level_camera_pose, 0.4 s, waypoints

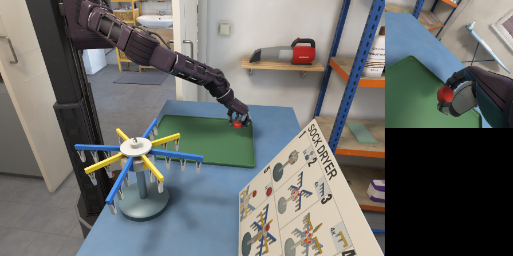R 166 492 842, 0 100 0, 99 0 -17, 27, tips 13 18 105, 20 59 105, 6 58 105, -8 36 47, -18 35 43. Base. Camera 556, -1 52 86, 100 1 0
R542623461500600500599500483027t500500500i500500500m500500500r500500500l500500500 B500500500

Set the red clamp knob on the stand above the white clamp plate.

R542598461500600500599500483013t501512498i500494499m500494498l501499501
